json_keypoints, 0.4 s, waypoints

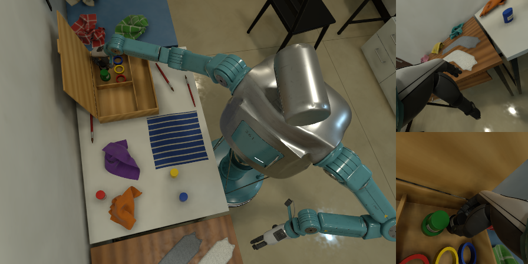R 245 -819 42, 0 0 -100, 36 -93 0, 29, tips 15 23 124, 21 66 126, 4 67 125. L 328 271 93, -1 -1 -100, -97 25 1, 96, tips 15 12 123, 21 -106 124, 4 -106 125. Base. Camera 631 -21 1275, -35 -16 -92, -67 73 12
{"right": {"points": [244.4, -818.6, 161.9, 236.1, -796.0, 41.8, 253.8, -841.5, 42.0], "thumb": [15.3, 22.7, 124.4], "index": [21.0, 65.6, 125.7], "middle": [4.0, 67.4, 124.7]}, "left": {"points": [329.0, 271.8, 213.1, 271.7, 285.4, 93.6, 384.0, 256.1, 92.7], "thumb": [15.2, 11.9, 123.1], "index": [21.2, -105.6, 124.3], "middle": [4.1, -106.2, 125.3]}, "base": [0.0, 0.0, 0.000]}

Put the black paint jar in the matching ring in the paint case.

{"right": {"points": [244.6, -819.0, 161.2, 235.2, -794.4, 41.2, 254.8, -843.4, 41.2], "thumb": [15.2, 20.2, 124.6], "index": [21.1, 67.2, 125.8], "middle": [3.9, 69.1, 124.7]}, "left": {"points": [327.6, 271.0, 213.3, 271.7, 285.0, 93.1, 384.1, 256.1, 93.5]}, "base": [-0.6, 0.6, 0.000]}
